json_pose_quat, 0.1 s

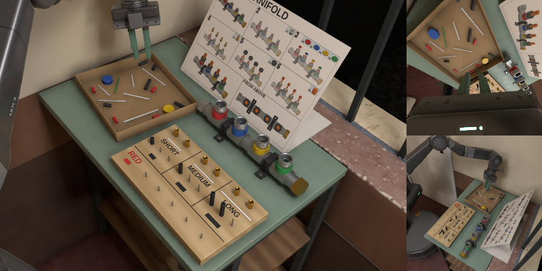R 724 105 156, -16 -25 -96, 55 -83 12, 19. Base. Camera -67 -443 855, 63 29 -72, 47 -88 7
{"arm": {"position": [0.724, 0.105, 0.156], "rotation": [0.098, 0.949, 0.277, -0.111], "gripper": 0.019}, "base": [0.000, 0.000, 0.000]}

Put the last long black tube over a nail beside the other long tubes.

{"arm": {"position": [0.741, 0.114, 0.149], "rotation": [0.071, 0.965, 0.250, -0.043]}}
